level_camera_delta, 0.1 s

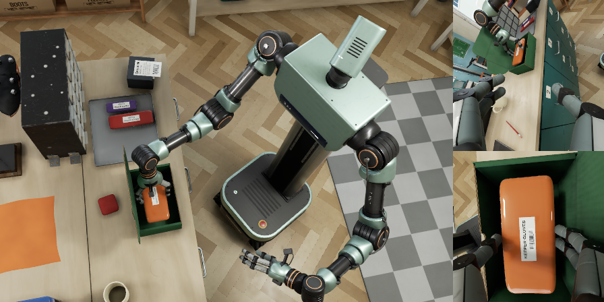R -101 1562 481, 10 96 -26, -97 4 -23, 83, tips 0 -51 146, 12 49 147, -12 49 147. L 248 1421 244, -70 48 53, 66 72 21, 75, tips 0 47 145, 12 -45 147, -12 -45 147. Base. Camera 1652, 10 91 40, 99 -11 0

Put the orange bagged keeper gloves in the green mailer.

R499531501500500500485t500513500i500490500m500489500 L500500500500500500501t500500500i500500500m500500500 B500500500
